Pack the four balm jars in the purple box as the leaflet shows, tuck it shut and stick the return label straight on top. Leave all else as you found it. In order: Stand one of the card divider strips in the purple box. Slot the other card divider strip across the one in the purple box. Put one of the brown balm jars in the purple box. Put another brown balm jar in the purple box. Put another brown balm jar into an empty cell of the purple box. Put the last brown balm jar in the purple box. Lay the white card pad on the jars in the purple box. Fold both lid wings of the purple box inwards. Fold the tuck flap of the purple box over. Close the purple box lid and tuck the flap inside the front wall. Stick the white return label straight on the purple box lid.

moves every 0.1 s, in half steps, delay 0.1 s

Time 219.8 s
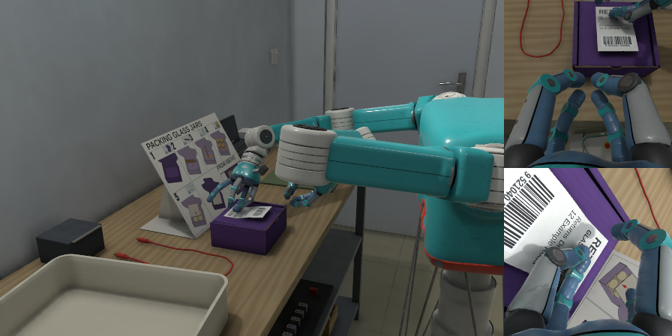C519 R484630531465577447409486538073t500493623i539500623m500579619r495500622e567586591 L520608498430565529484446582014t500514623i514500623m500487623r486500623e518558424

hold
hold
hold
hold
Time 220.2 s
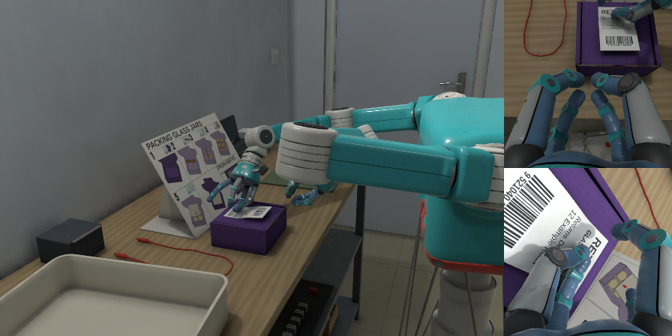C519 R484630531465577447409486538073t500493623i539500623m500579619r495500622e567586591 L520608498430566529484446582014t500514623i514500623m500487623r486500623e518558424

L496500502
L494502502
hold
L497500499
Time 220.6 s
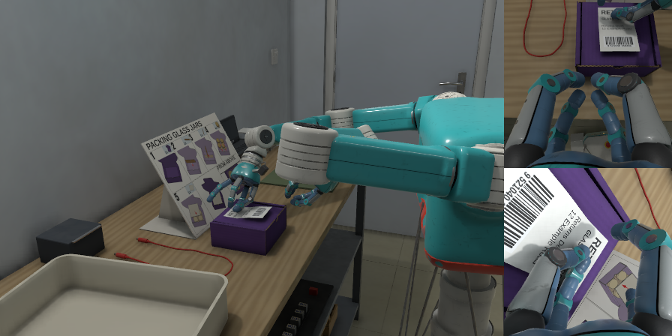C519 R484630531465577447409486538073t500493623i539500623m500579619r495500622e567586591 L519608498430566529484446582014t500514623i514500623m500487623r486500623e518558424

hold
hold
R517518495503500501500
R534512488503500503500
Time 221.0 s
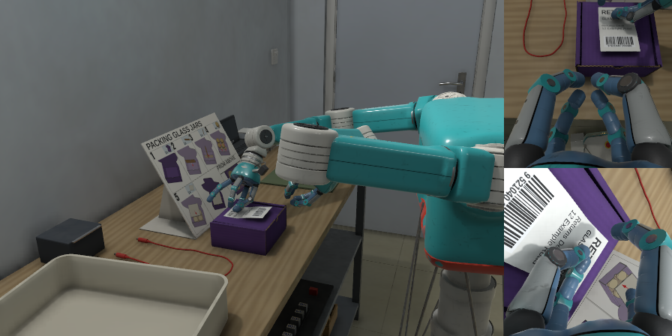C519 R484630531465577447409485539073t500493623i539500623m500579619r495500622e568586593 L519608498430566529484446582014t500514623i514500623m500487623r486500623e518558424

R545510483503498503500t500500499r498500502
R547512482503498503500t500500499r497500502
R546512480503500503500r497500503
R546512480r495500504
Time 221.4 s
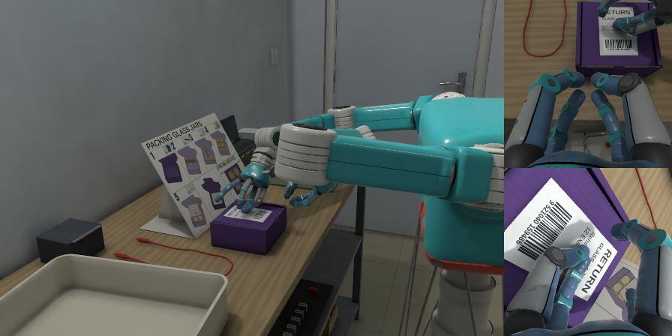C519 R492630528462577449410480538073t500493623i539500623m500579619r495500622e571586598 L519608498430566529483446582014t500514623i514500623m500487623r486500623e518558424

R545510483t500501500r494500504
R545512483502500499500r492500504
R538512486r490500503
R528510490r488500503
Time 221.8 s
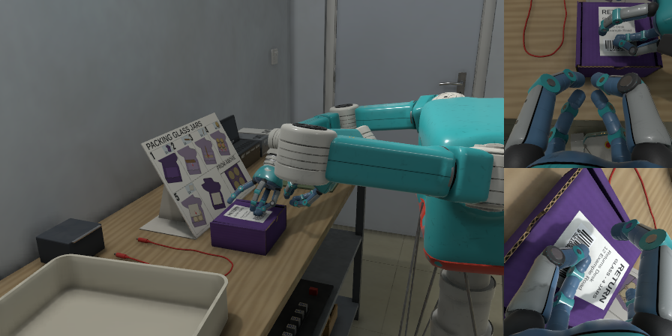C519 R500630524460577450410478538074t500492623i539500623m500579619r495500623e573585602 L519608498430566529483446582014t500514623i514500623m500487623r486500623e518558424

R521502498
R519490503r487500503e507490512
R517472510r487500504e506478513
R514460512r491500503e509476516
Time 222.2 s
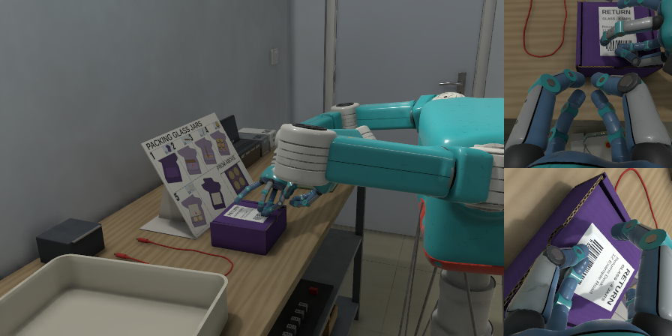C519 R504629524461577450410479538073t500493623i539500623m500579619r488500624e575583604 L519608498431566529483446582014t500514623i514500623m500487623r486500623e518558424

R508470508r503500500e507484510
Rr509500498
Rr510500497
hold
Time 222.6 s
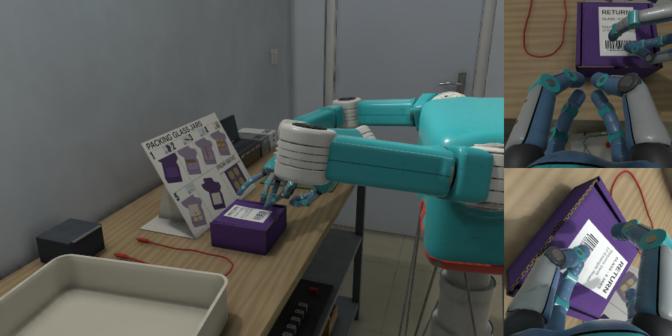C519 R506624526461578450410480538073t500493623i539500623m500579619r488500625e575581605 L519608498430566529483446582014t500514623i514500623m500487623r486500623e518558424

R505494502t500491501i488500500m500472507r492500499 Lt500504500i504500500m500495500r496500500
R515480515t500475500i497500500m500457504r474500499 L500492500t500513500i513500500m500487500r488500500
R526464530499498503500m500462502r474500499 L496484502t500520500i520500500m500479500r480500500
R536452543t500479499 L499478503t500519500i519500500m500481500r481500500
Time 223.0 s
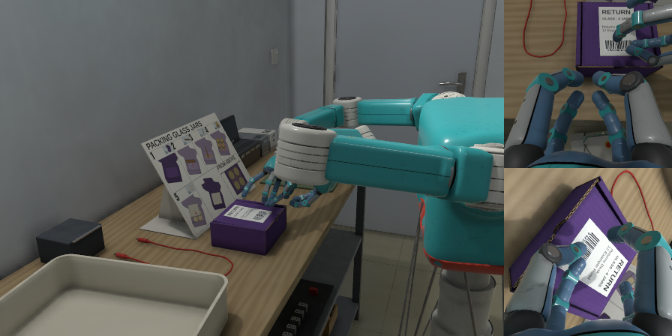C519 R507622528461577450410479538058t500478624i534500623m500550625r478500624e578579609 L518608498431566529483446583028t500521623i520500623m500480623r480500623e518557423

R545448553i502500500 L501478502
R547448558 L502478499t500505500i507500500r493500500
R545450559r498500500 L501480497m500497500
R545452559 L502488499
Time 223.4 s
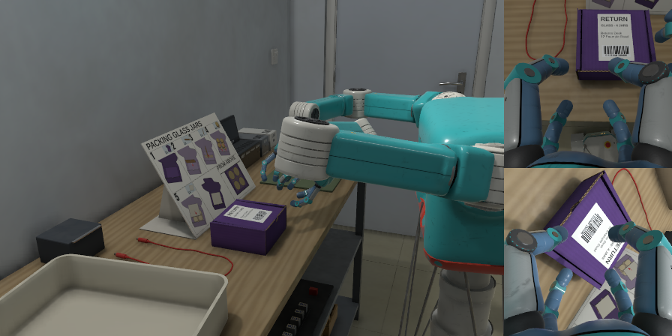C519 R517611540461577449410479537060t500463623i536500623m500537623r464500623e590573619 L518603499431566529483446582059t500537623i536500623m500464623r464500623e519554422

R544456557
R536462548
R527470536e539478520 Le500500500
R517482519
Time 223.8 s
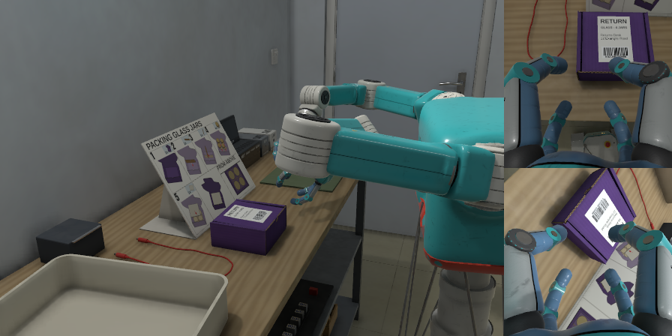C519 R525602551461577449410479537060t500463623i536500623m500537623r464500623e601568626 L518603499431566529483446582060t500537623i536500623m500464623r464500623e519554423

hold
hold
hold
L502496499
